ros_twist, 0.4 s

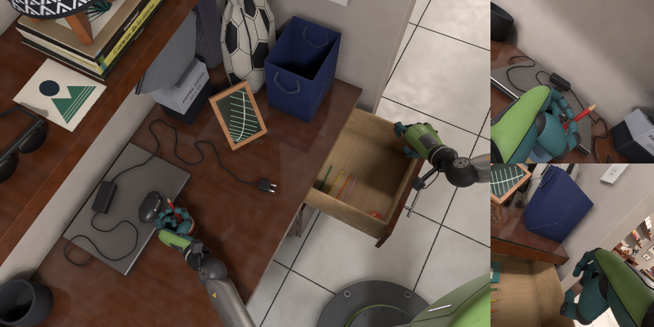R 492 -246 303, 42 -2 -91, 91 -4 42, 14, tips 18 26 106, 17 67 107, 6 44 74, -9 40 66, -21 39 59. L 646 403 339, 88 -41 -24, -42 -91 1, 0, tips 18 -36 106, 19 -54 108, 6 -44 69, -10 -41 61, -22 -40 55. Camera 189 307 1447, 38 -11 -92, -49 -87 -10

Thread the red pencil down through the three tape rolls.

right_twist: {linear: {x: 0.000, y: 0.000, z: 0.000}, angular: {x: 0.00, y: 0.00, z: 0.00}}
right_gripper: {position: 0.014}
right_thumb: {thumb_x: 0.000, thumb_y: 0.000, thumb_z: 0.000}
right_index: {index_x: 0.000, index_y: 0.000, index_z: 0.000}
right_middle: {middle_x: 0.000, middle_y: 0.000, middle_z: 0.000}
right_ring: {ring_x: 0.000, ring_y: 0.000, ring_z: 0.000}
right_little: {little_x: 0.000, little_y: 0.000, little_z: 0.000}
left_twist: {linear: {x: -0.010, y: 0.003, z: 0.004}, angular: {x: 0.00, y: 0.00, z: 0.00}}
left_gripper: {position: 0.006}
left_thumb: {thumb_x: -0.001, thumb_y: 0.019, thumb_z: 0.001}
left_index: {index_x: -0.002, index_y: -0.022, index_z: 0.000}
left_middle: {middle_x: 0.000, middle_y: 0.000, middle_z: 0.003}
left_ring: {ring_x: 0.000, ring_y: 0.000, ring_z: 0.003}
left_little: {little_x: -0.001, little_y: 0.000, little_z: 0.003}
